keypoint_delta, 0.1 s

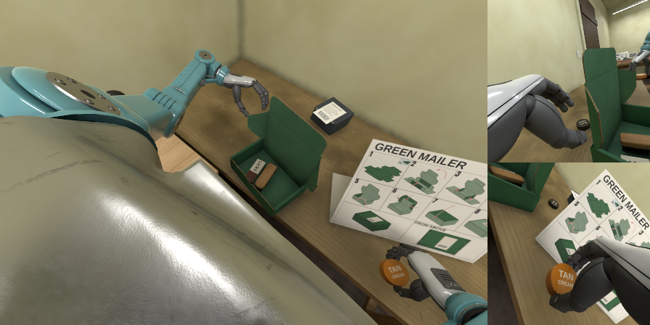R 363 531 8, 0 100 0, 18 0 98, 50, tips 15 14 124, 21 80 125, 4 78 125. L 37 474 485, 40 72 -57, -89 44 -7, 48, tips 15 -15 124, 22 -78 125, 4 -78 126. Base. Head 45 60. Camera 658, 0 86 50, 100 0 0

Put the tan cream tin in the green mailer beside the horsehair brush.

R499500499504499516498499486t501514498i499491499m500496499 L530500496491502499500498496t500501500 B497504519
